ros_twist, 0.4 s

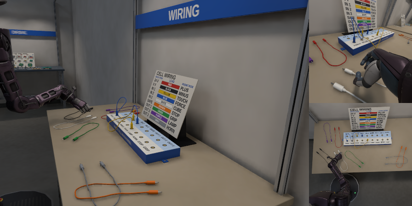R 500 -33 60, 50 24 -83, 49 -87 4, 12, tips 14 22 90, 14 57 92, 5 36 62, -8 34 55, -18 33 50. Base. Camera 260 -1453 481, 44 86 -25, 90 -44 3

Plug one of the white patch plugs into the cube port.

twist: {linear: {x: -0.005, y: 0.002, z: -0.022}, angular: {x: 0.03, y: 0.10, z: -0.07}}
gripper: {position: 0.012}
thumb: {thumb_x: 0.000, thumb_y: 0.000, thumb_z: 0.000}
index: {index_x: 0.000, index_y: 0.000, index_z: 0.000}
middle: {middle_x: 0.000, middle_y: 0.000, middle_z: 0.000}
ring: {ring_x: 0.000, ring_y: 0.000, ring_z: 0.000}
little: {little_x: 0.000, little_y: 0.000, little_z: 0.000}
cmd_vel: {linear: {x: 0.000, y: 0.000}, angular: {z: 0.000}}
